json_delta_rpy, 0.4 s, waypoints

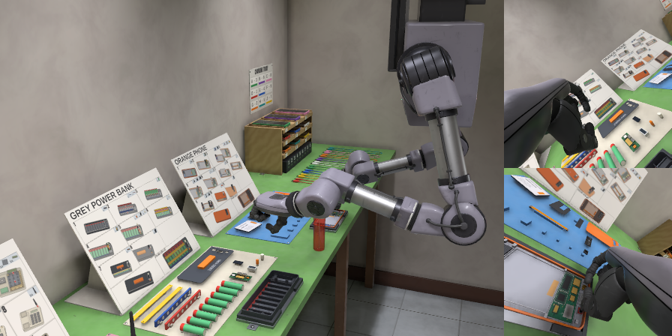R 303 -385 13, 0 0 -100, 94 -33 0, 0, tips 15 35 108, 22 56 110, 5 45 64, -12 42 56, -27 39 51. L 428 230 203, 45 -21 -87, -79 36 -50, 10, tips 16 -29 108, 22 -64 110, 5 -43 74, -11 -40 66, -27 -37 59. Base. Camera 144 1484 758, 23 -93 -30, -97 -23 -2

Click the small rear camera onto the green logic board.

{"right": {"grip": 0.06, "thumb": {"thumb_x": 0.0, "thumb_y": -3.8, "thumb_z": 0.0}, "index": {"index_x": 0.0, "index_y": 4.5, "index_z": 0.0}, "middle": {"middle_x": 0.0, "middle_y": -1.2, "middle_z": 8.5}, "ring": {"ring_x": 0.1, "ring_y": -2.1, "ring_z": 7.7}, "little": {"little_x": 0.2, "little_y": -1.1, "little_z": 6.7}}, "left": {"position": {"x": -0.3, "y": -0.3, "z": 0.1}, "thumb": {"thumb_x": -0.1, "thumb_y": 0.7, "thumb_z": 0.2}, "index": {"index_x": 0.2, "index_y": 0.0, "index_z": 0.0}, "middle": {"middle_x": 0.0, "middle_y": 0.0, "middle_z": 0.1}, "ring": {"ring_x": -0.2, "ring_y": 0.0, "ring_z": -0.4}, "little": {"little_x": -0.5, "little_y": -0.8, "little_z": -0.4}}, "base": {"forward": -0.2, "left": -0.1, "turn_left": 0.0}}
